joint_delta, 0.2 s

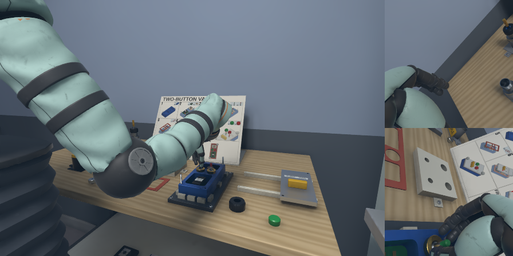R joints 10 26 11 91 81 -96 -23, 438 -349 76, 3 -3 -100, 70 71 0, 17, tips 13 25 105, 18 54 105, 3 55 105. L joints 30 92 -22 121 93 -77 66, 429 361 328, 0 0 -100, -100 0 0, 81, tips 13 10 103, 18 -89 104, 3 -90 105. Torso joints 401. Base. Camera -129 -592 321, 89 41 -21, 41 -91 -3

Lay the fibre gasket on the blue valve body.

R500500500498500501498503t500498500i500501500m501501500 B500500500
